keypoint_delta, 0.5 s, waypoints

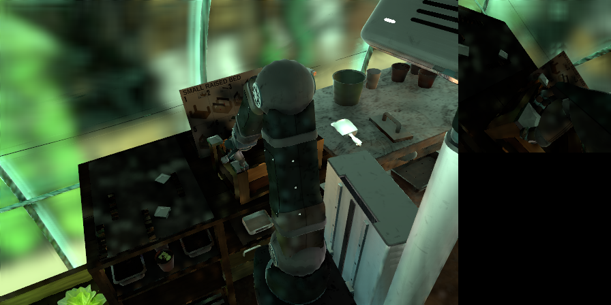R -37 729 864, 14 99 8, -46 0 89, 40, tips 15 19 124, 23 74 126, 6 74 125. Base. Camera 908, -6 62 78, 100 10 0

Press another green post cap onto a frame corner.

R499515501495500515508500489t504541485i498477494m500479492 B500500500
